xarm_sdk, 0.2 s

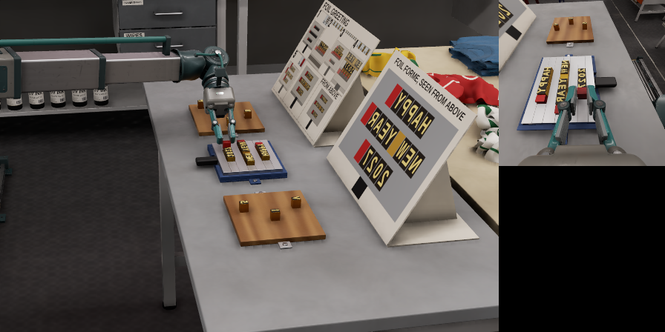R 820 44 52, -1 -87 -50, -100 1 0, 17. Base. Camera 482 -1742 808, 20 89 -42, 98 -21 2
arm.set_servo_cartesian([820.4, 43.5, 52.2, 179.7, -60.0, -90.4])
arm.set_gripper_position(151)
base.move(0.0, 0.0, 0.0)

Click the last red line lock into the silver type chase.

arm.set_servo_cartesian([820.4, 41.5, 46.2, 179.7, -60.0, -90.4])
arm.set_gripper_position(63)
base.move(0.0, 0.1, 0.0)
